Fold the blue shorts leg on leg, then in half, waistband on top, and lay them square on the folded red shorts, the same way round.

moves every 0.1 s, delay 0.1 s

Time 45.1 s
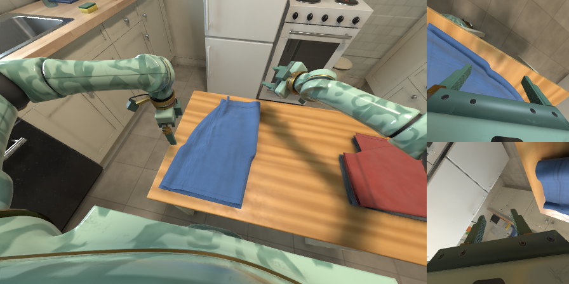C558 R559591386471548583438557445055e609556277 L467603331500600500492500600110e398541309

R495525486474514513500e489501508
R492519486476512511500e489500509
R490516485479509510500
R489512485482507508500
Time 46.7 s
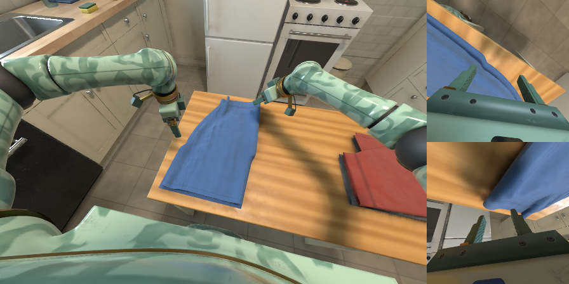C558 R552606374470582549414500449055e602555282 L473601339507600502486499599066e403542312

L529494533503491489500
L530496532503491489500
L531497531503491489500
L531497530504491489500
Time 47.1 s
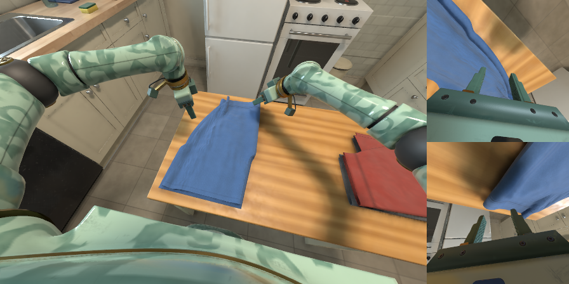C558 R552606374470582549414500448055e602555282 L486599353522597507473499596052e411545316

L531498528504491489500
L532499527504491489500
L533501526504491490500
L534504525505491491500
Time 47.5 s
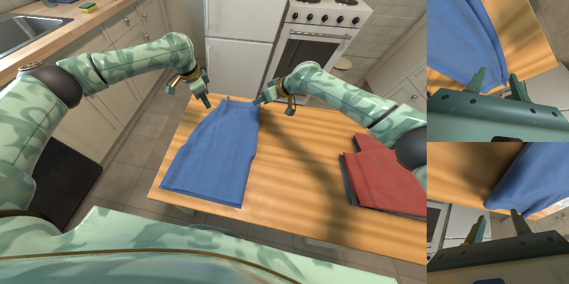C558 R552606374470582549414500449055e602555282 L500598365535593515461500592052e421549318

L535507523506491491500
L536511521506491491500
L537514520506490491500
L536515517506491491500
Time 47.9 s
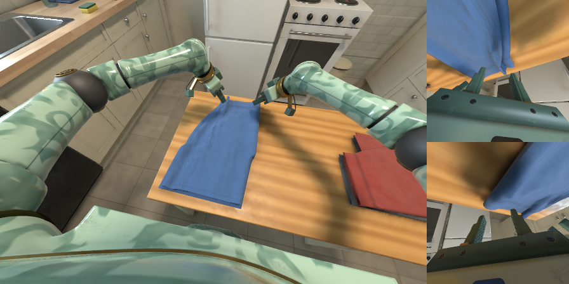C558 R552606374470582549414500449055e602555282 L515602375543586526449500586052e433554319

L523509510504494494500
L508503503
L501499500
hold
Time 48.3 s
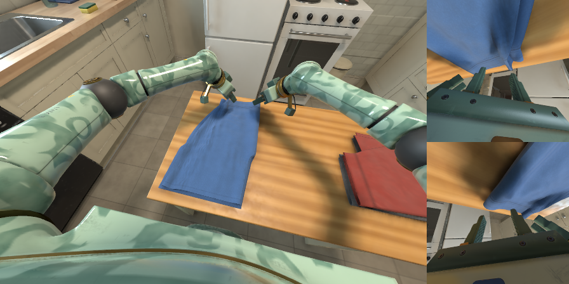C558 R552606374470582549414500448055e602555282 L523605379547582532443500582052e437557319

hold
hold
R505501499 L507501500
R511502498 L515503500
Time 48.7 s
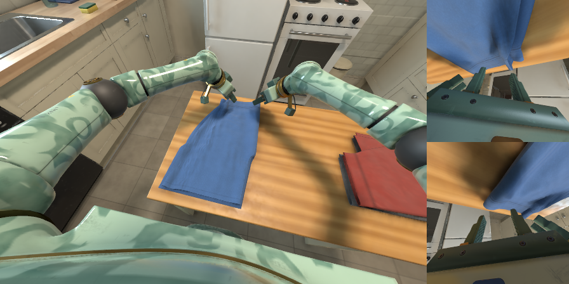C558 R552606374470582549414500448055e602555282 L523605379547582533443500582052e439557319

R514502498 L518505499
R511502499500501500500 L515506499
R509503499 L512506499
R507503499 L509507500501500499500
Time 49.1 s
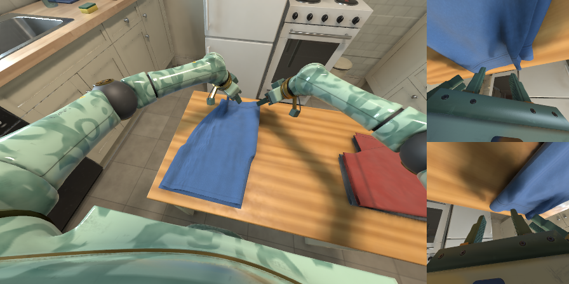C558 R557607374471582550414500449055e604556281 L530608379547582532443500582052e445558319

R505503500499500500500 L507508500
R503504501 L504509500
R500504501 L501511501
R499505500 L499513501
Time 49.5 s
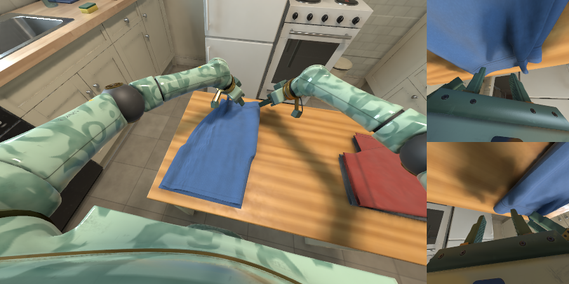C558 R559609374471582549414500449055e604557281 L532612379548581533443500582052e448560318

R499504501 L499512501
R498503501 L498509501
R494501502 L494505501
R489500502 L490502502
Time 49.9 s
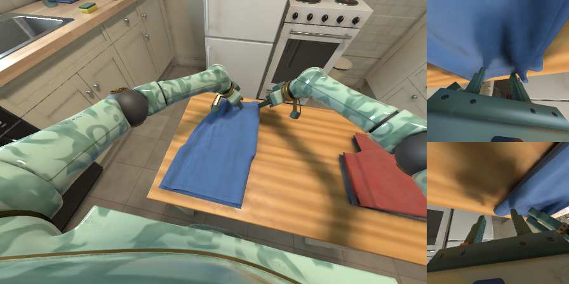C558 R559611374471582549414499449055e602557281 L532617380548581533443500582052e448562317

R485500503 L487501503
R485500503 L485501504e490497501
R486501503 L486501503e490497501
R486502502 L487500503
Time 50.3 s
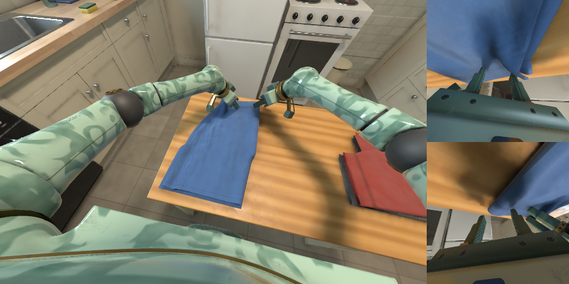C558 R553611376471582549414499449055e598558284 L526618382548581533443500582052e444562317

R487505502 L488502502
R488505502 L489501503
L492500502
R497500500
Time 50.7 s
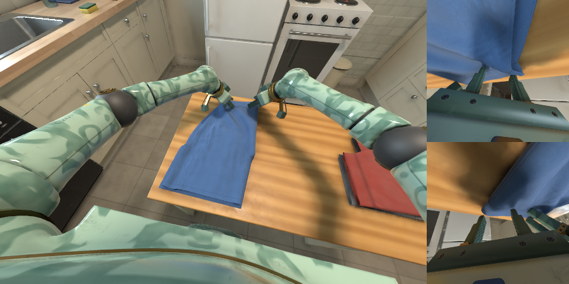C558 R547614377471582549414499449055e595559285 L521618383548581533443500582052e441563317

hold
hold
L500500499
R498500499501500500500 L500500498500500501500
R496501499 L500500497
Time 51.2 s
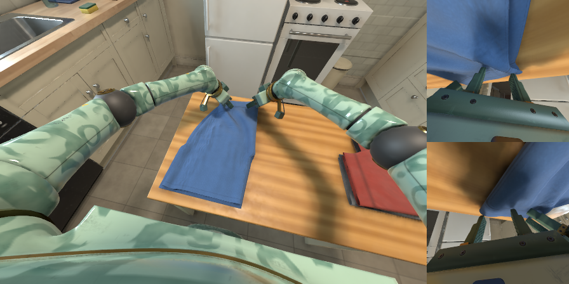C558 R547614377471582549414500449055e595559285 L521619383547582533443500582052e441563317

R495503499 L501499497
R496503499
R498504499
R500505499 L500500499
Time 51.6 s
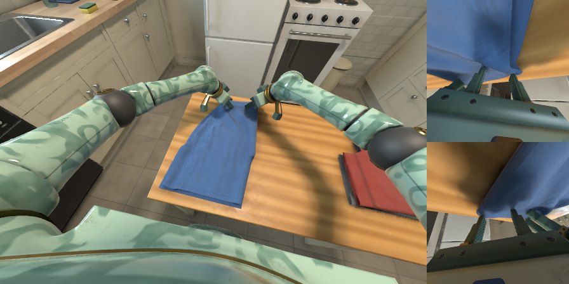C558 R546615377471582549414500449055e594560285 L521619382547582533443500582052e441563317

R500506499
R500505500
R499505500501499500500 L500500499
R499504499 L500501499
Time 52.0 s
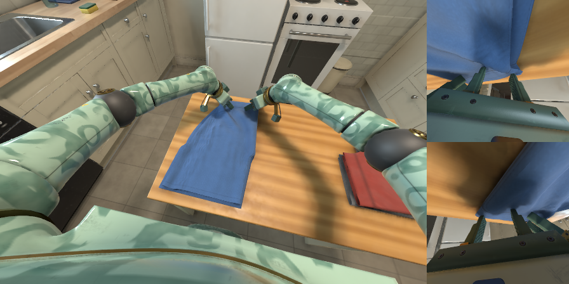C558 R546618377471582550414500449055e593561285 L521619382547582533443500582052e441563317

R500504499500500500500
R501503500 L500501500
R500503500
hold
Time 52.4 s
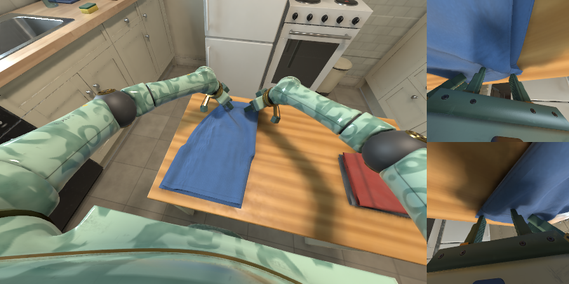C558 R546620377471582550414500449054e593562285 L521619382547582533443500582052e441563317

L500501499499500501500
hold
hold
hold
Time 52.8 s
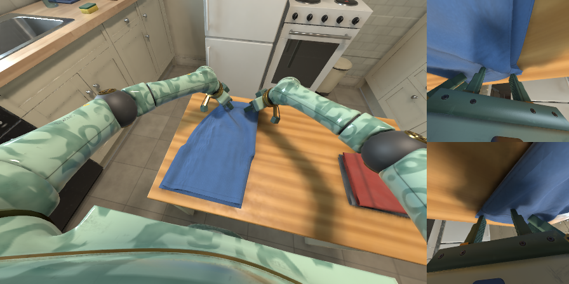C558 R546620377471582550414500449054e593562285 L521619382546582533443500582052e442563317

R500501500 L500501500
L500502500
R499502501 L501502500
L501503500
hold
R499502501
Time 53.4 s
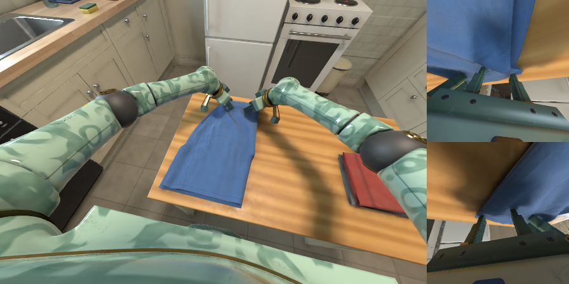C558 R546620378471582550414500449054e592563286 L522619383546582533443500582052e442563318

R499503501
L501503500
hold
hold
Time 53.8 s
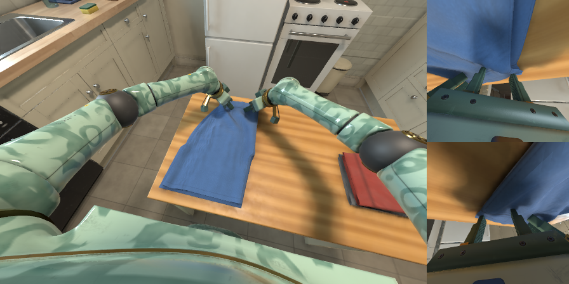C558 R545620378471582550414500449054e592563286 L522619383546582533443499582052e442563318

R499503501
L501504500
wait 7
R499503501500500500497 L500504500500501500497
L501504500
R499504500500500500497 L501504500499500500497
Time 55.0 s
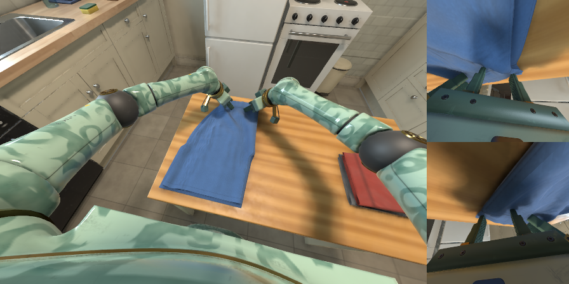C558 R545620378471581550414500449052e592563286 L522620383547582533443499582049e442563318

R498504500 L501504499
R498504500499500500497 L501504499500500500497
L502504499
R498504500499500499497 L502504499499500500497
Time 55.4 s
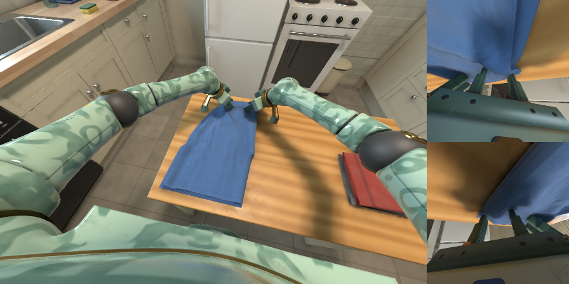C558 R545620378470581550414500449047e591563286 L522620383547582533443499582045e442563318

hold
R498504500500500500497 L501504499499500500497
R497504500 L502504499
R498504500500500500497 L502504499499500500497
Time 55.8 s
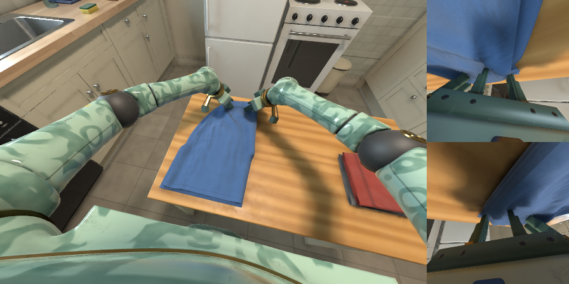C558 R544620378471581550414501449042e591563286 L523620382547582533443499582040e443563318

R497504500
R497504500499500500497 L502504499500500500497
L502504498
R498504500499500500497 L501504498499500500497
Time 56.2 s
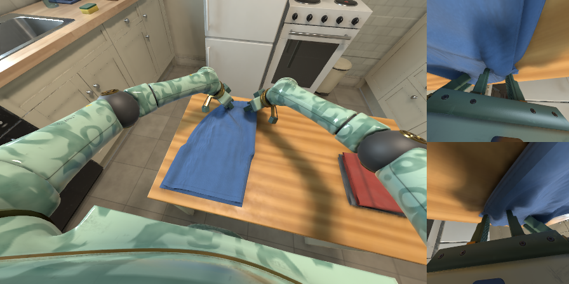C558 R544620378471582550414501449037e591563286 L523619382547582533443499582035e443563318

L501504499
R498504500500500500497 L502504499499500501497
R497504500
R497504499500500500497 L502504499499500500497
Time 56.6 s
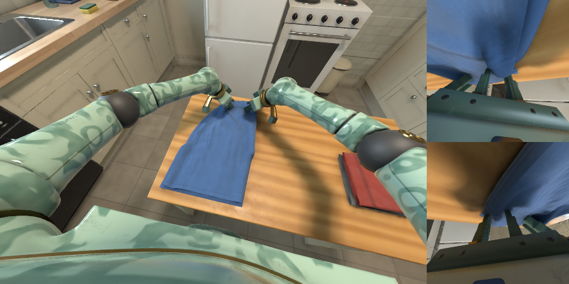C558 R543620378471581550414501449032e591563286 L524620382547582533443499582031e443563318

hold
R498504500499500500497 L502504499500500500497
R497504500 L502504498
R497504500499500500497 L502505498499500500497
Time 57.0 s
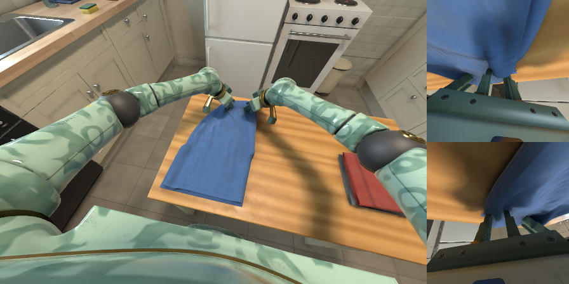C558 R543620378471582550414501449028e591563286 L524619381547582533443499582026e443563318

hold
R498504500500500500497 L502504499499500500497
hold
R499504500499500500497 L501505499499500500497
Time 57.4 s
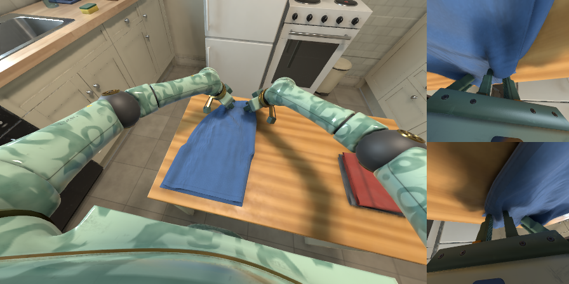C558 R542620378471581550414501449023e591563286 L525619381547582533443500582022e443563318

hold
R499505500500500500497 L501504499500500500497
hold
R499504500499500500497 L501505500499501501497
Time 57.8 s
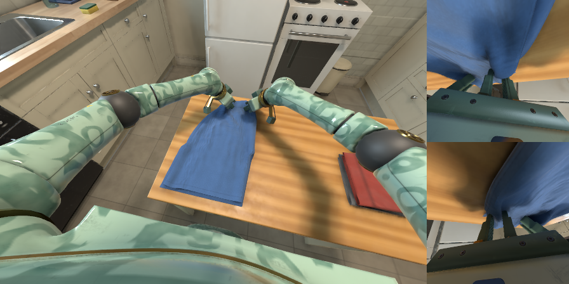C558 R542620378471581550414501449020e591563286 L525619381547582534443499582019e443564317

L500505500
R500505501500500500497 L500504500499500500497
hold
R499504500499500500497 L501505499500500500497
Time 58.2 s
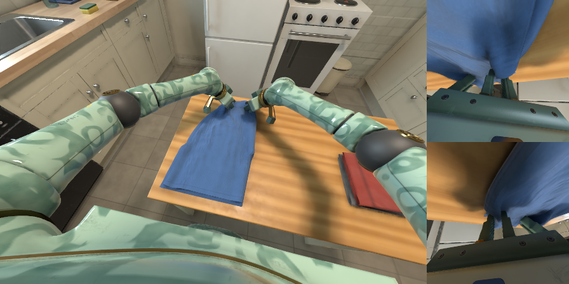C558 R542620378471581550414501449016e590563286 L525619381547582533443500582016e443563318

hold
R500505500499499500497 L500504500499500501497
hold
R500505500500500500497 L500505500499500500497
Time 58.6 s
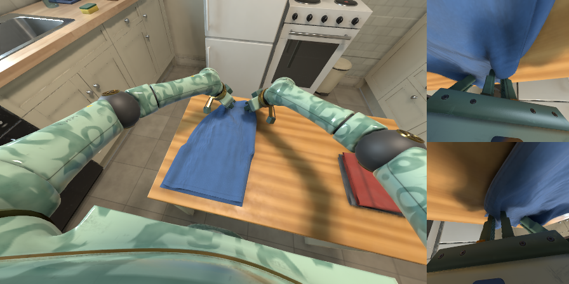C558 R542620378470582550414500448014e590563287 L525619381547582533443499582014e444563318

hold
R500505500499500499497 L500504500500500500497
hold
R500505500499500500497 L501505500499500501497
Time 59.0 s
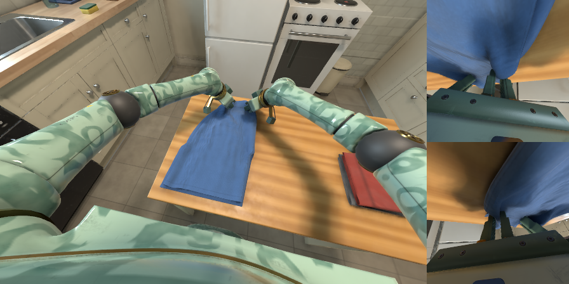C558 R542620378471582550414501449012e590563287 L525619381547582533443499582012e443564317

hold
hold
hold
R499495498499500500495 L500496498500500500495
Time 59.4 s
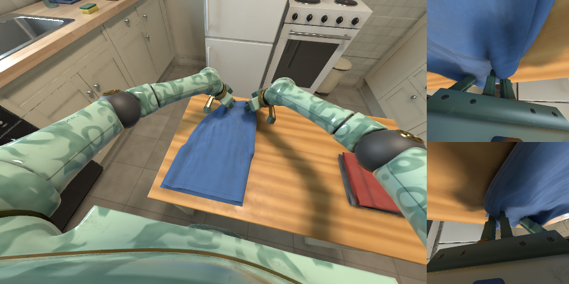C558 R542620378470581550414500449011e590563287 L525620381547582533443500582011e444563318

R499486495499500499495 L499488497
R498480492500500499500 L498482494
R497478489501500500500 L498479489501500499500
R497479487501500500500 L497479487
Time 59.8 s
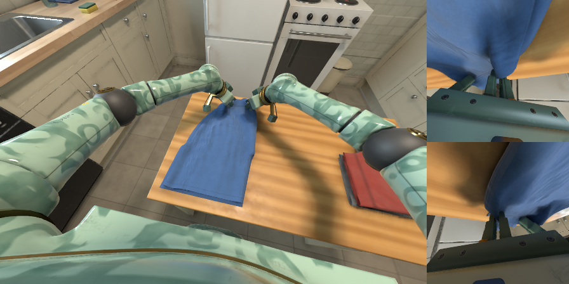C558 R541614375471582550414501449007e595560285 L524614378547582533443499582008e439561318

R497481487501500500500 L497480487502500500500
R497482487502500500500 L497481487502500500500
R497482486 L497482486
R496482485502500499500 L498482485501501499500
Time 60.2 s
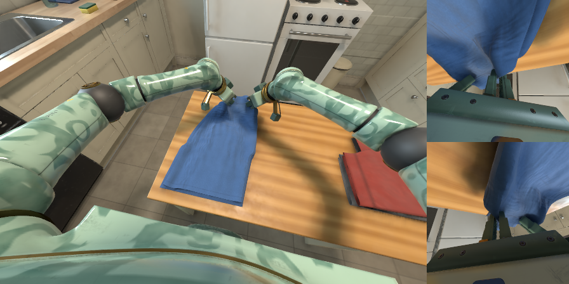C558 R540606369471581552414502449007e600557283 L523606373547581535443498582008e433558318

R496483484 L497482485502500499500
R497483484502500500500 L497482485502500500500
R496483484 L497483484502500500500
R497484484502500500500 L497484484502500500500
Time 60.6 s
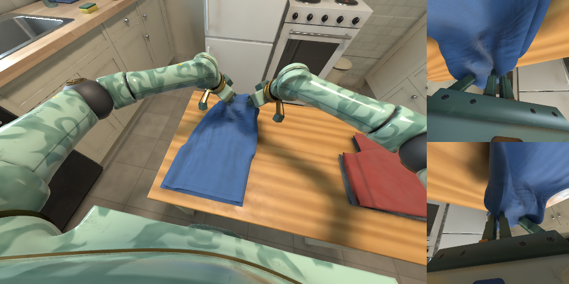C558 R539599363472579554414504449007e605554281 L522598367548579537443496582008e427556318

R496484484502500499500 L497484484502500499500
R496484483502500499500 L497484484502500499500
R495484483502500500500 L497484483502501499500
R496485483502500500500e508491496 L497484483503501500500e491490500
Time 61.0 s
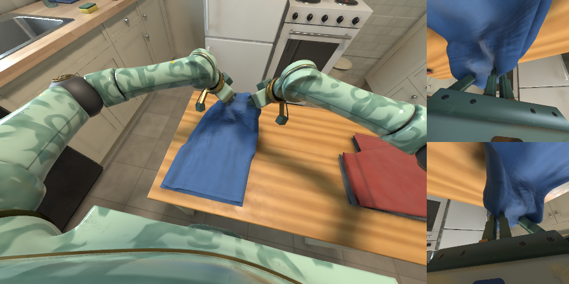C558 R537592356473578557414507450007e609552279 L520592360549578540443494582008e423553318

R496485483502499499500 L497485482503500500500
R496485482502499499500 L496485482
R496487483502500499500 L496487483502500499500
R497492489 L498491489
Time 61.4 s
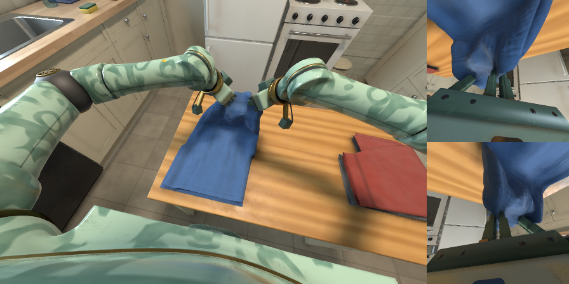C558 R535586349473576559414509449007e611548277 L518586352549576543443491582008e419550318

hold
hold
hold
R500499499
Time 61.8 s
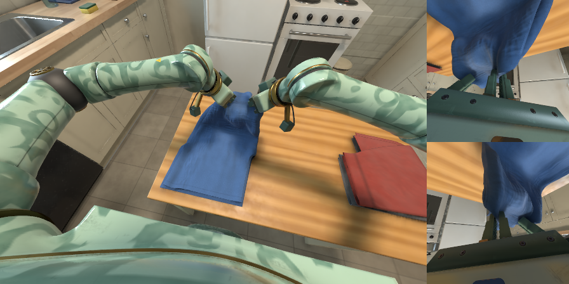C558 R535584347473576559414510450007e612548277 L518584350550575543443491582008e419550318

hold
L500499499
R500499499
hold
L500499499
R500499499
hold
B496500500
B484500500
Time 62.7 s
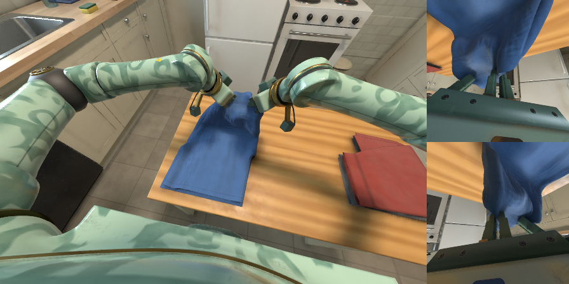C558 R535584346473576559414509450007e612548276 L518584350550575543443491582008e419550317

B468500501
R499497496501500500500 B455500501
B448500502
B447501501
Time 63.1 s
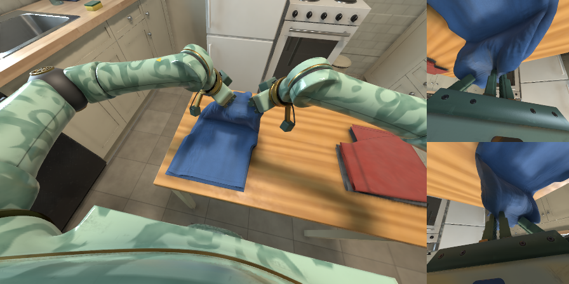C558 R535584347473576560414510450007e612548277 L518584350550575543443491582008e419550318

B453501501
B465500501
B481500501
hold
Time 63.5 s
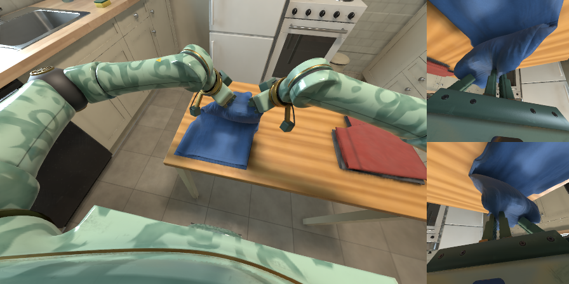C557 R535584347474575560414510450007e612548278 L518584351550575544443490582008e419550319

hold
hold
R500498498
hold
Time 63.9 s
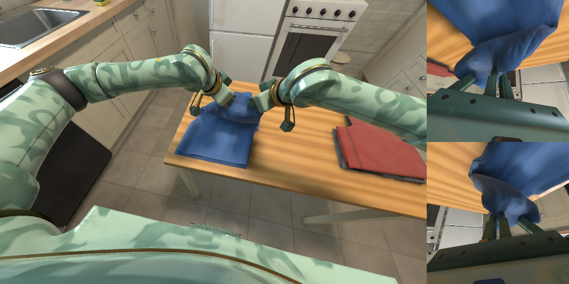C558 R535584347473576560414510450007e612548277 L518584350550575543443491582008e419550318

hold
hold
R500500496504500499500 L500500496504500499500
R500502493508500498500 L500502493508500498500
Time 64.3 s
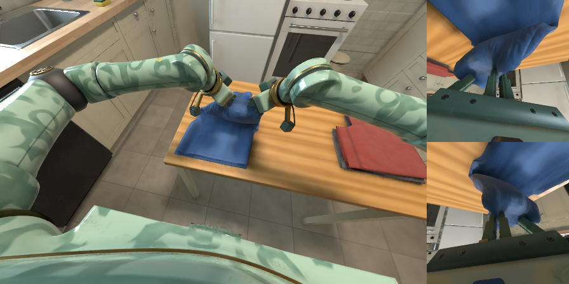C558 R535584346474575561414511450007e612548276 L518584350550574545443489581008e419550317

R500504491509500498500 L499504491509500498500
R499505491509500498500 L499505491509500498500
R499506491510500498500 L499506491510500498500
R499506490510500498500 L499507490510500499500
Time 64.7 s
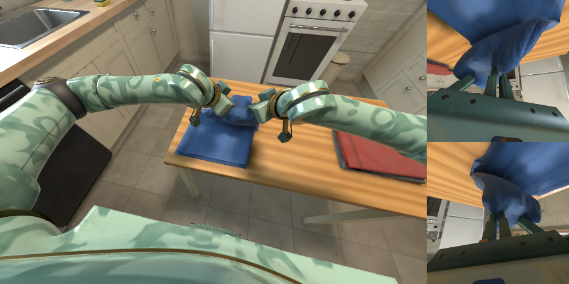C558 R535587343476566571415521452007e614554273 L518587346552566554442480579008e416556315

R499507489509500499500 L499507489509500499500
R498507489509500498500 L499507489509500498500
R498508489510500498500 L498508489510500498500
R497508488510500498500 L497509488510500498500
